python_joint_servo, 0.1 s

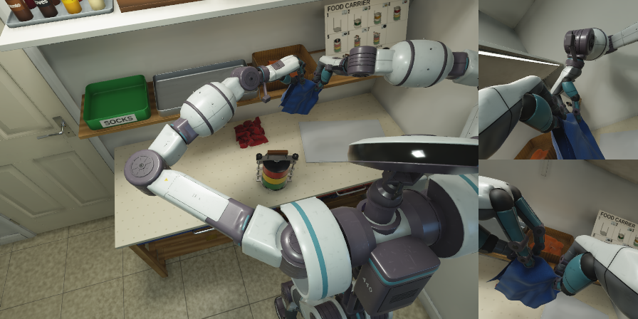R joints 129 52 -98 125 66 -74 91, 650 -115 1295, 15 21 -97, 98 -17 12, 0, tips 20 43 154, 31 60 154, 7 62 156. L joints 104 51 -78 112 127 -25 -34, 645 -35 1343, 18 -66 -73, -19 71 -68, 0, tips 15 -50 153, 33 -56 153, 5 -67 157. Torso joints 531. Base. Camera -142 396 2036, 57 -13 -81, -25 -97 -2
right.servo_j([2.257, 0.916, -1.702, 2.176, 1.152, -1.299, 1.580])
right.gripper.move(0.000)
right.move_thumb(0.020, 0.043, 0.154)
right.move_index(0.031, 0.060, 0.154)
right.move_middle(0.007, 0.062, 0.156)
left.servo_j([1.809, 0.886, -1.353, 1.952, 2.214, -0.437, -0.586])
left.gripper.move(0.000)
left.move_thumb(0.015, -0.050, 0.153)
left.move_index(0.033, -0.056, 0.153)
left.move_middle(0.005, -0.067, 0.157)
torso.move(0.531)
base.move(0.000, 0.000, 0.000)

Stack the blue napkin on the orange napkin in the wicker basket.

right.servo_j([2.237, 0.924, -1.692, 2.163, 1.194, -1.264, 1.572])
right.move_thumb(0.024, 0.074, 0.142)
right.move_index(0.028, 0.044, 0.146)
right.move_middle(0.007, 0.052, 0.150)
left.servo_j([1.745, 0.878, -1.287, 1.941, 2.276, -0.459, -0.674])
left.move_thumb(0.024, -0.078, 0.142)
left.move_index(0.029, -0.044, 0.147)
left.move_middle(0.007, -0.053, 0.150)
